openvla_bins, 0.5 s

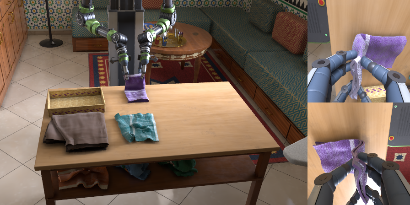R -167 -157 2055, 13 90 40, -17 -38 91, 0, tips 0 -10 146, 12 6 148, -12 7 148. L -76 -164 2071, -17 92 35, 22 38 -90, 4, tips 0 10 144, 12 -11 145, -12 -11 145. Base. Camera 1036, 5 -85 -52

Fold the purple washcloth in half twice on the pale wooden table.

131 137 117 158 126 133 0 128 128 128 128 128 128 128 128 128 131 137 116 157 127 135 0 128 128 128 128 128 128 128 128 128 128 128 128
